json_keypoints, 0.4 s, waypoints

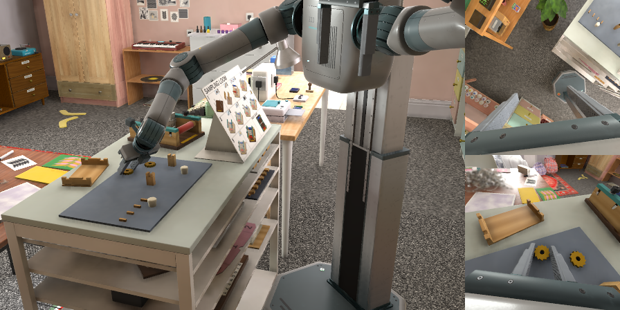R 704 -338 25, 21 -68 -71, -96 -29 0, 40. L 384 421 495, 0 0 -100, 0 -100 0, 128. Base. Camera 1022 1210 698, -40 -84 -38, -90 44 -2
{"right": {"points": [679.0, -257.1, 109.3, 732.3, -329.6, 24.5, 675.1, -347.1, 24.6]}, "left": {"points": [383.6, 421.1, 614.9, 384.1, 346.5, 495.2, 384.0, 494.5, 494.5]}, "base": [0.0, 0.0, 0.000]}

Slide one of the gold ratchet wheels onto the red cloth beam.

{"right": {"points": [677.0, -269.1, 153.0, 720.4, -337.5, 61.0, 671.6, -348.0, 59.4]}, "left": {"points": [384.1, 421.0, 614.7, 384.6, 346.5, 495.0, 384.6, 494.5, 494.5]}, "base": [-0.1, -0.1, 0.000]}
